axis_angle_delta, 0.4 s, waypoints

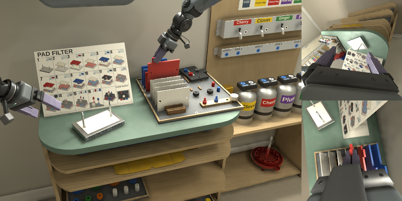R 303 -245 210, 3 57 -82, 98 15 15, 8. L -138 175 244, 41 -54 -73, 35 83 -43, 94. Base. Camera -953 -77 735, 85 -9 -51, -12 -99 -1

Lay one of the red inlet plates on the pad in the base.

right position: -4.1 -0.5 4.0; rotation: 0.21 -0.98 0.03 17.7; gripper: 0.0
left position: 0.0 0.0 0.1; rotation: 0.45 0.89 0.10 0.8
base: 0.0 0.0 0.0
